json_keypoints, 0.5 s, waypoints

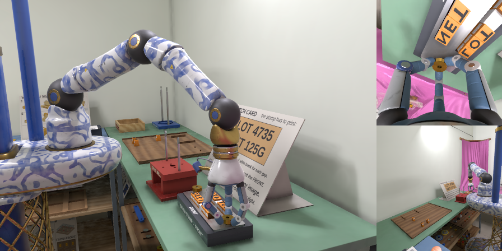R 411 -478 57, -2 -9 -100, 100 -1 -2, 22, tips 0 -18 145, 17 10 145, -17 9 145. Base. Camera 95 -1128 422, 32 93 -18, 94 -33 -3
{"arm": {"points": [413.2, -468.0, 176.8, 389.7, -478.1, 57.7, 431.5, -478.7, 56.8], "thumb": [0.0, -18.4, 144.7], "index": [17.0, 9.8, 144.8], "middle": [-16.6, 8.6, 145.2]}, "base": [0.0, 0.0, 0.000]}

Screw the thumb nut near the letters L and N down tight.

{"arm": {"points": [412.0, -467.9, 177.6, 404.0, -466.1, 57.1, 415.7, -490.4, 59.0], "thumb": [0.0, 2.2, 133.4], "index": [-9.9, -5.3, 126.3], "middle": [9.9, -5.3, 127.1]}, "base": [0.0, -0.1, 0.000]}
